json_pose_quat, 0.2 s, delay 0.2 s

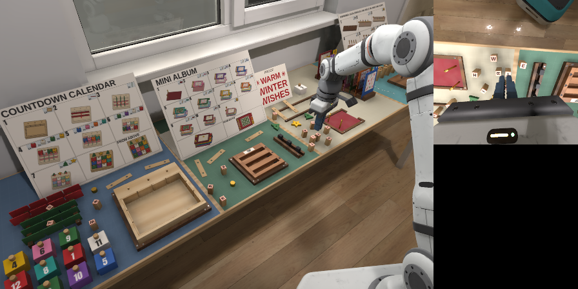R 659 -26 820, 1 0 -100, -61 79 0, 4. Base. Camera -94 394 1416, 76 -4 -65, -8 -100 -3
{"arm": {"position": [0.659, -0.026, 0.820], "rotation": [0.003, -0.324, 0.946, -0.001], "gripper": 0.004}, "base": [0.000, 0.000, 0.000]}

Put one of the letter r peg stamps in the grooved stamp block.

{"arm": {"position": [0.595, 0.070, 0.822], "rotation": [0.003, -0.479, 0.878, -0.001], "gripper": 0.030}}
